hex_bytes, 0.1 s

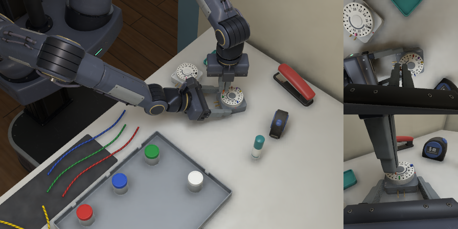R 154 1143 839, 90 36 24, 26 0 -97, 74. L 153 1089 851, -1 100 0, 100 1 2, 5. Camera 1966, 0 82 57, 100 0 0

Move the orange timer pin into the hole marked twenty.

8008008008008008006BB7D381D7F88007FC683FFF
